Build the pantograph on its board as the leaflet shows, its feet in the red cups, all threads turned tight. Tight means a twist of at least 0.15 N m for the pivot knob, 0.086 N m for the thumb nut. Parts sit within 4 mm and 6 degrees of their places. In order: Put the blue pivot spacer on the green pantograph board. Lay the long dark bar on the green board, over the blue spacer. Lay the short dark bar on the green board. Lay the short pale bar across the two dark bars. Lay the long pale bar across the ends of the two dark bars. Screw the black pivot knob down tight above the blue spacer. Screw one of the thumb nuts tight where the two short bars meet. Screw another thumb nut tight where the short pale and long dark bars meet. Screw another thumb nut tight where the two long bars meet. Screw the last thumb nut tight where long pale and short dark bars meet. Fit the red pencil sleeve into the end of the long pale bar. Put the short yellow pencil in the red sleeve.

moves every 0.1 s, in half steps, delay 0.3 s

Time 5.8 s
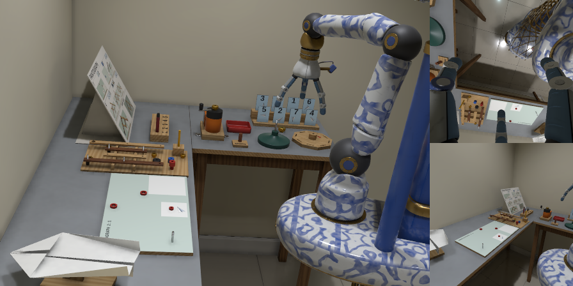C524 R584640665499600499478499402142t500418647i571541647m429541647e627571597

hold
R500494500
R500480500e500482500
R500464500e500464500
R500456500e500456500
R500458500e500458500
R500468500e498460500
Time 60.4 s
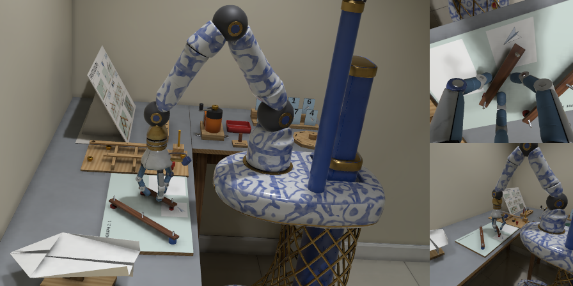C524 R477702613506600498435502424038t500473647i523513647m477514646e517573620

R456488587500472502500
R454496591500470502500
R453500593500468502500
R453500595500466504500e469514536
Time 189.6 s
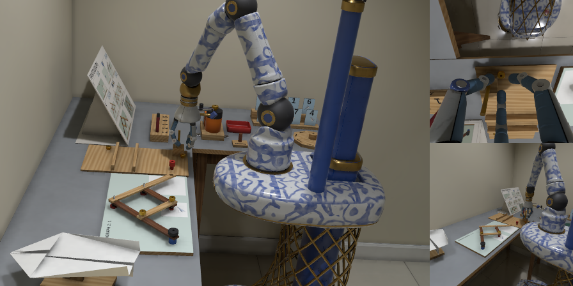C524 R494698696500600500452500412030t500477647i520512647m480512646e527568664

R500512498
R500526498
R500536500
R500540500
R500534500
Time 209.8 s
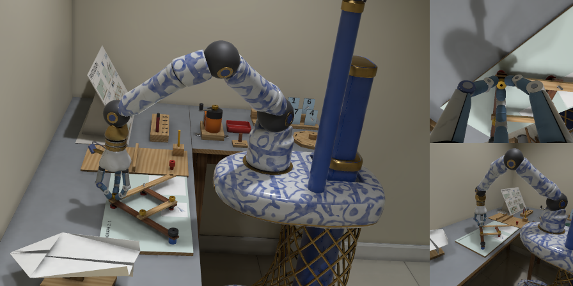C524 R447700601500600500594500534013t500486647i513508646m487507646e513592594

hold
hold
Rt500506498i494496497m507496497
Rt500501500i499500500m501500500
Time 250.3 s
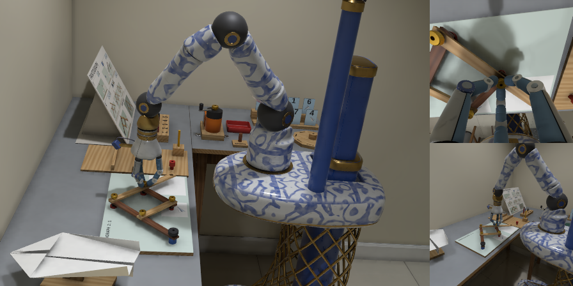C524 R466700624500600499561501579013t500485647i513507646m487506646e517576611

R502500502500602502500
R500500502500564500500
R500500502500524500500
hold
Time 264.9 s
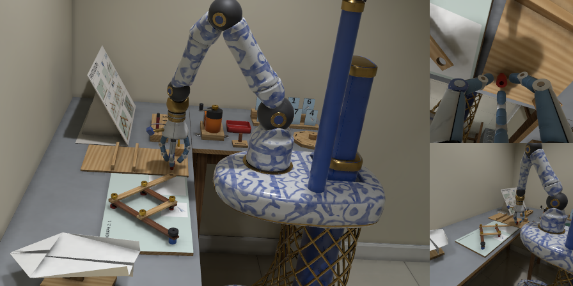C524 R485704672500600499509501600033t500476646i521512647m479512647e515571642

Rt500502500i497499500m502499500
Rt500504500i495498500m504498500
Rt500504500i495498500
Rt500504500i495497500m504497500
Rt500504500i495497500m504497500
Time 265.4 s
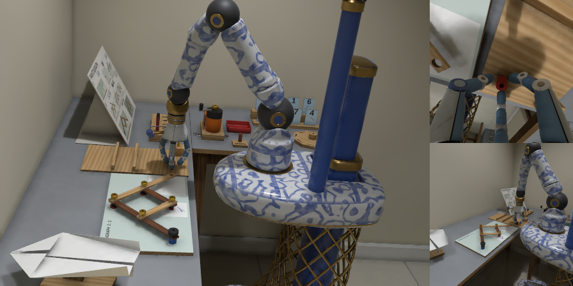C524 R485706672500600500509500600032t500476646i521512647m479512646e513573643

Rt500504500i495497500m504497500
Rt500504500i495497500m504498500
Rt500501500i498499499m501500500
Rt500504498i493496496m506497497
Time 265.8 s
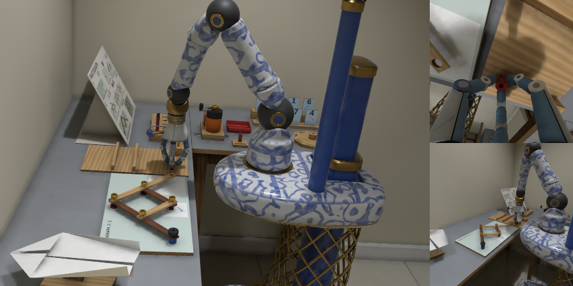C524 R485706672500600500509500600020t500481646i515509647m484509647e513573643

Rt500508496i488493493m511494494
R500496500t500511495i486491492m514492492
R500482500
R500466500t500510495
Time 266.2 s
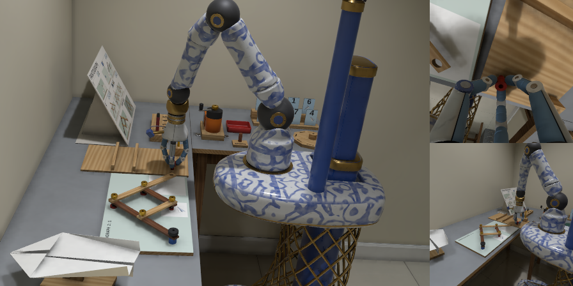C524 R485705672500600500509500600017t500483647i513508647m485508647e513572643

R500456500
R498454500
R498466500
R500482500
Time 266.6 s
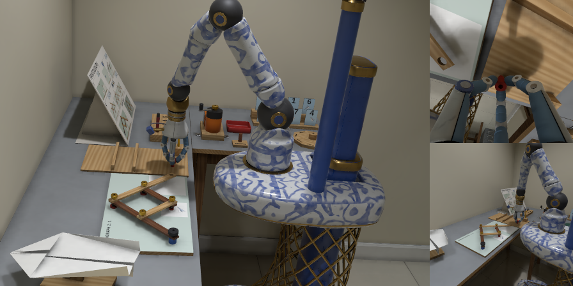C524 R485702672500600499509501600015t500484646i512508647m486507646e516571642

hold
hold
hold
R498490494502500498500
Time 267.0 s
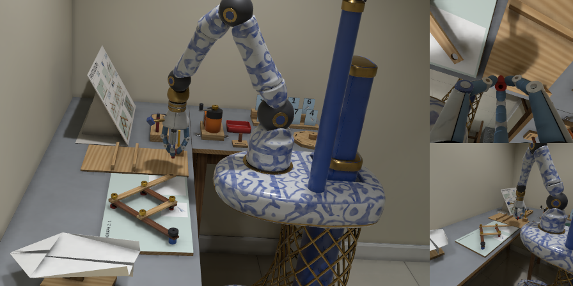C524 R485695672499600499508501600015t500484646i512508647m486507646e522567640

R499480480504500498500
R499482450506500494500
R499490422509500491500
R498496410511500491500
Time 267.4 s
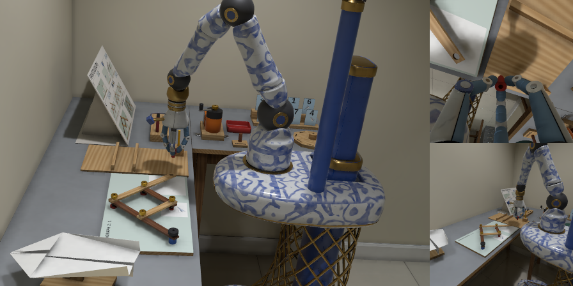C524 R485693671500600500509500600015t500484646i512508647m486507646e522567639

R500500412511500491500
R501504430509500493500
R499506454504500496500
R500506476502500498500
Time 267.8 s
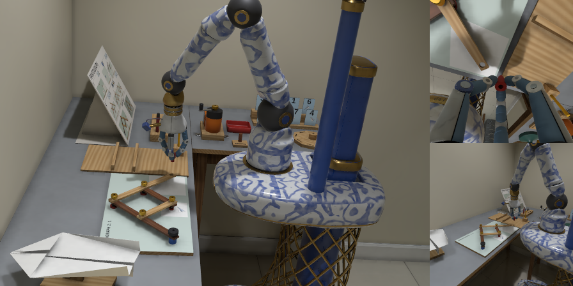C524 R485691655506600507508492599015t500484646i512508647m486507646e527566629

R501504490
R500502498
hold
hold
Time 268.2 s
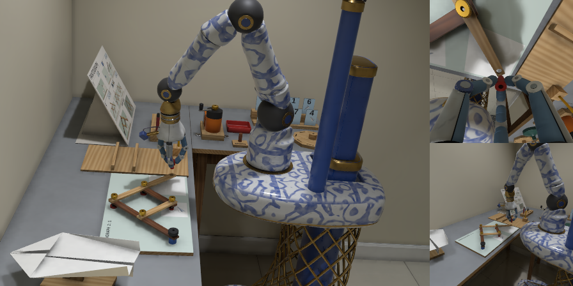C524 R486692646509599511508488599015t500484646i512508647m486507646e527567622

hold
R500510500i488490492m513494493
R500520500
R500522500
R500520500
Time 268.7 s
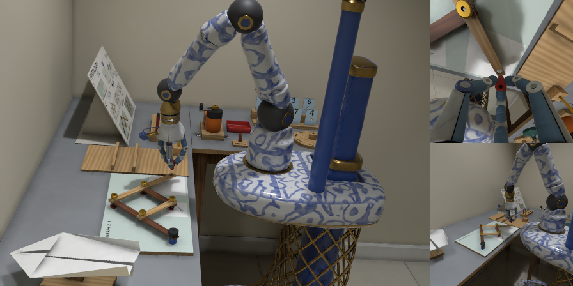C524 R486693646509599511508488599015t500484646i512508647m486507646e527567622

R500514500
R500508498498500500500
R500504498
R498500498
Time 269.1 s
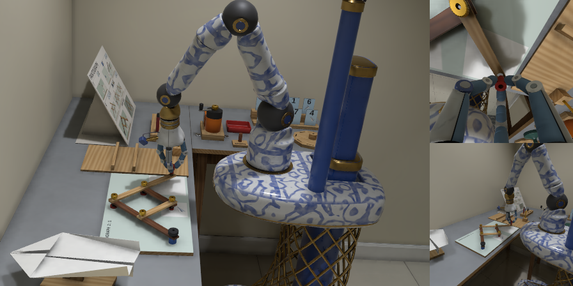C524 R486697646509599511508488599015t500483646i513507647m487507646e523569620

R496500496
R498500498496500504500
R502502500491500507500
R504502504489500509500i487492492
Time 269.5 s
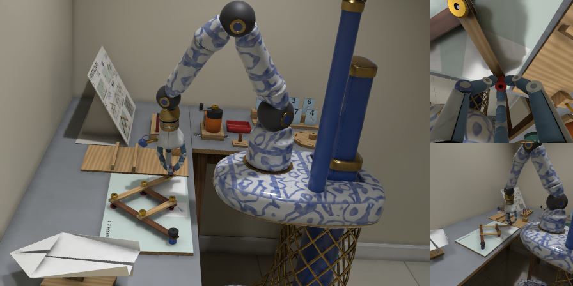C524 R485698646509599510508489599015t500483646i513507647m487507646e522570620

R504502506487500511500
R506502506487500511500
hold
hold
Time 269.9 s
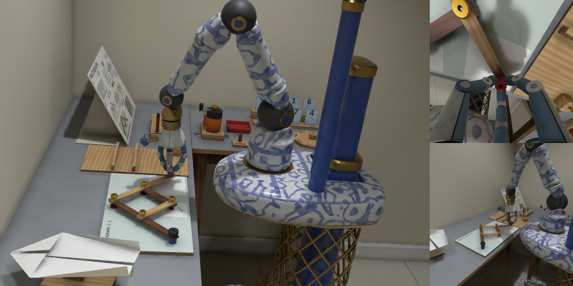C524 R485699646505600506508494599015t500483646i513507647m487508646e523568624

hold
Ri486492492m511493494
R500500502
R500504502
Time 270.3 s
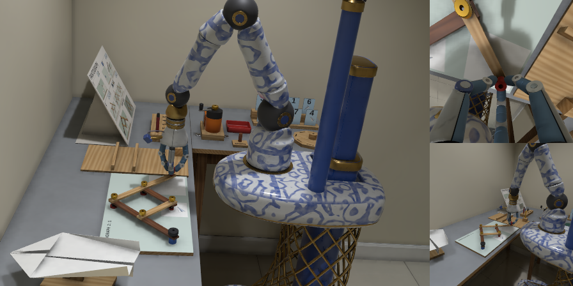C524 R486699646500600500509500600015t500483646i513507647m487508646e524567629

R500508500498500500500
R500510500
R500510502
hold
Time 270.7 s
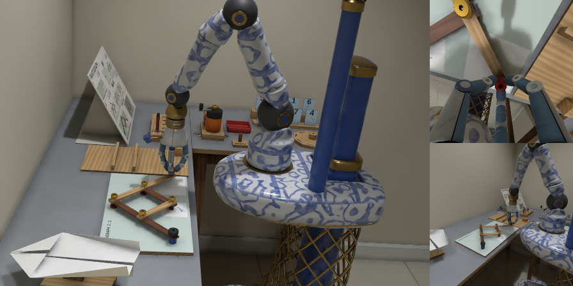C524 R486699646500600500508500600015t500483646i513507646m487507646e524567629

R500502500
hold
hold
Rt500508496i489493494m509495495
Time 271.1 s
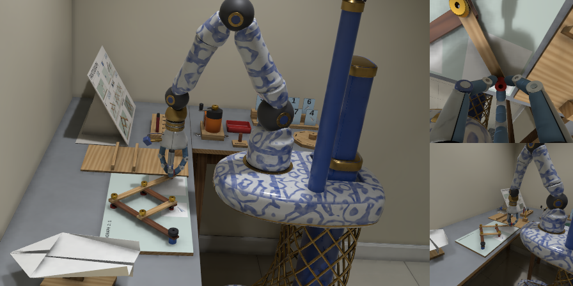C524 R486701646500600499509501600015t500483646i513507646m487507646e522568630

Rt500503499i496497498m504498499
Rt500499500i501500500m499500500
Rt500499500i501501500m499500500
Rt500498500i501501500m499501500
Rt500498500i502501500m498501500
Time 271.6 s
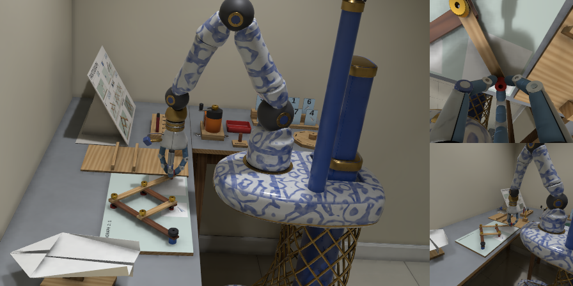C524 R486701646500600499509501600016t500483646i513508647m486507646e522568630

Rt500495500i505503500m496503500
Rt500493500i506504500m494504500
Ri505503500
Rt500497500
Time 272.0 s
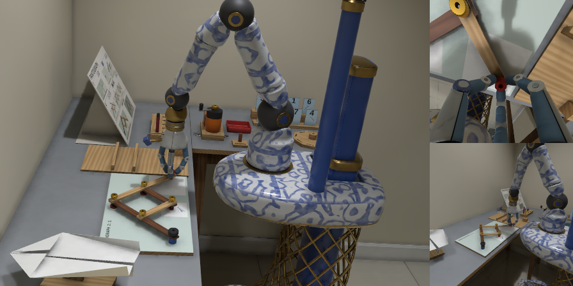C524 R486701646500600499509501600021t500480646i515509647m484508646e522568630

Rt500501500m499501500
hold
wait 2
R500486500
R500470502t500502500i497498499m502499500
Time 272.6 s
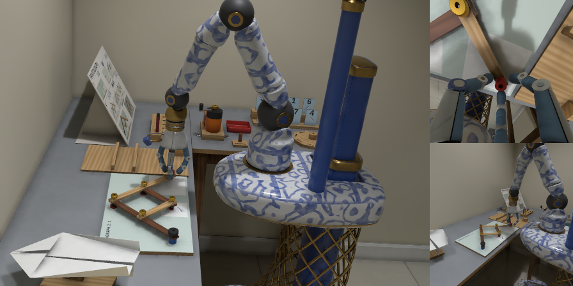C524 R486701646500600499509501600033t500476646i521512647m479512646e522568630

R500448504t500504500i495497499m504498500
R499430514t500504500i495497500
R501428536502502500500t500504500m504498500
R504434562t500502500i497498499m504498499
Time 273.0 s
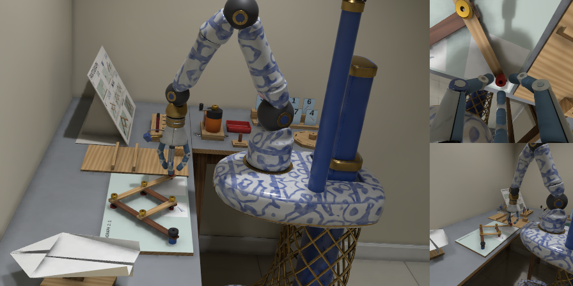C524 R486697647500600499508501600030t500477646i520512647m480512646e525567630

R504452582i499499500m501499500
R505468595t500502500i497498499m503498499
R507484601t500505498i493496497m506496497
R507492605t500501500i499499500m501499500
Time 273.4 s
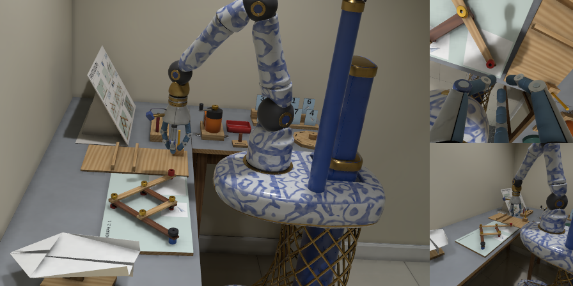C524 R486682656499600499509501600020t500481646i515509646m484509646e537561635

R507498607i503502501m498501501
R507500605t500498501
R507500601e452520523
R506502593
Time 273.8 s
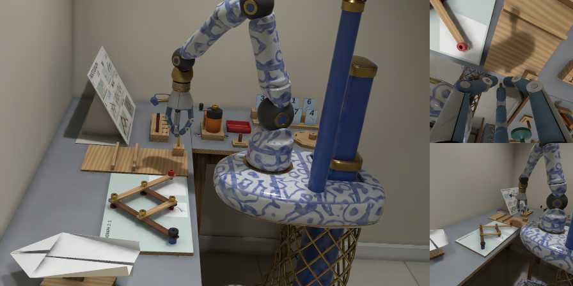C524 R487679678500600499509501600014t500484646i512507645m487507645e536561640

R503504568
R503506544
R502506524
R501506510
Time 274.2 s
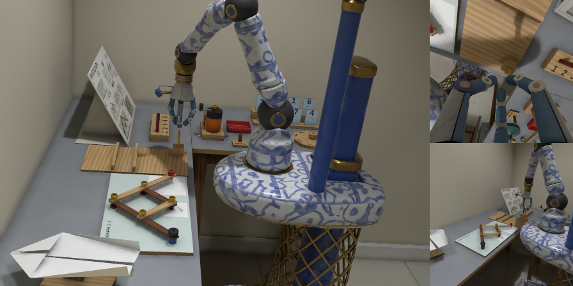C524 R489679699500600499509501600019t500483646i515509646m485508646e526566646

hold
hold
hold
R498510500
